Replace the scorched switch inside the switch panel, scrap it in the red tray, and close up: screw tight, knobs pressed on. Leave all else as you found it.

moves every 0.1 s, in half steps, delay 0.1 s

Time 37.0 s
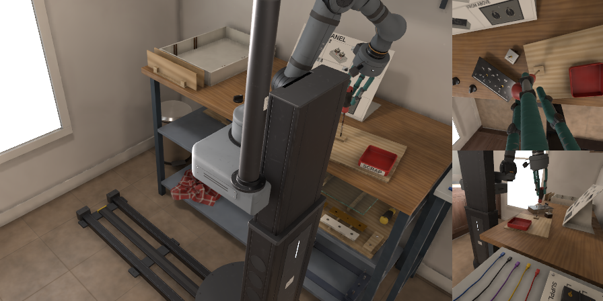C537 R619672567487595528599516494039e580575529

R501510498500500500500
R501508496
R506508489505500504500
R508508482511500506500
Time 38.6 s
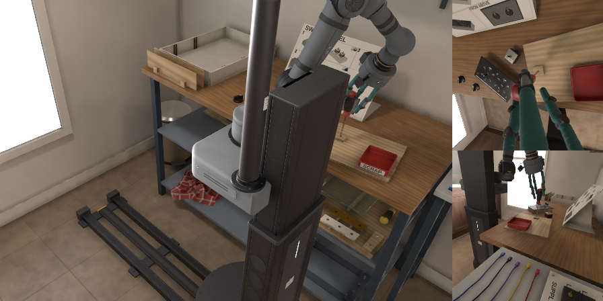C537 R621675562482591537598521496055e586576525

R499500502492500497515
R497498508478500490500
R494494511469498485500
R494494513467498484500
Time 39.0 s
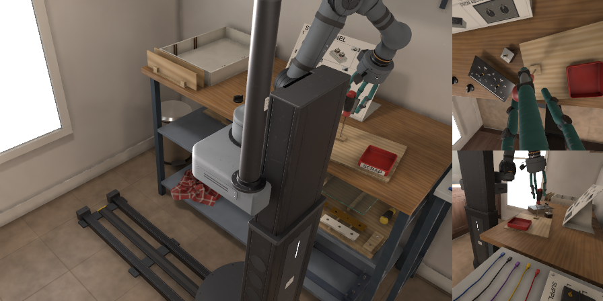C537 R620675563487595527599516494067e583575527

R496494511467500484500
R497494509467500484500
R497496508475500487500
R499498504487500494500
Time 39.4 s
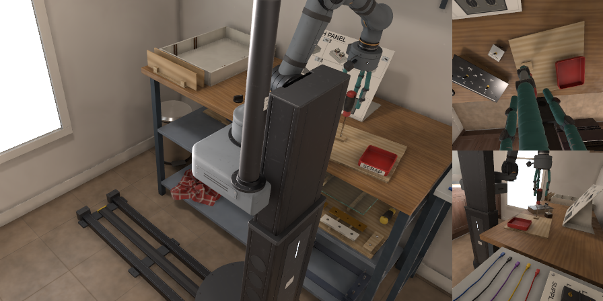C537 R620674565498600503600502492070e575575536

R500500500
hold
R498500499500500500500
hold
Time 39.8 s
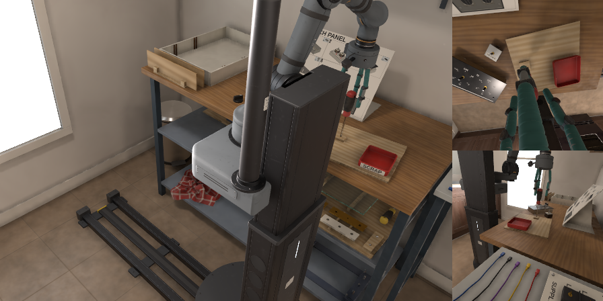C537 R620674565500600500600500492070e574575538

hold
R502512501500500500490
R504522499500500500460
R504516501500500500460
